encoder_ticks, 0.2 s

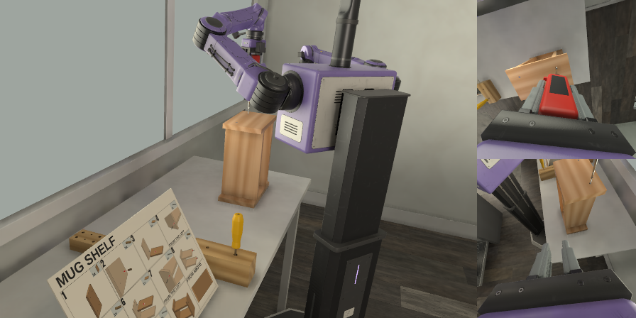R joints 97 46 89 66 82 139 -152, 521 -241 1168, -45 53 -72, 78 62 -2, 24. L joints 120 22 85 84 74 124 36, 484 47 1258, 0 0 -100, 28 -96 0, 46. Torso joints 843. Base. Camera -866 910 1458, 80 -49 -34, -50 -86 7
3149,2573,3065,2794,2987,3627,316,24,3419,2297,3016,3002,2895,3457,2459,46,843,0,0,2048

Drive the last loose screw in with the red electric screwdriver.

3149,2572,3064,2792,2986,3628,315,24,3416,2298,3016,3004,2895,3456,2460,36,842,0,0,2048
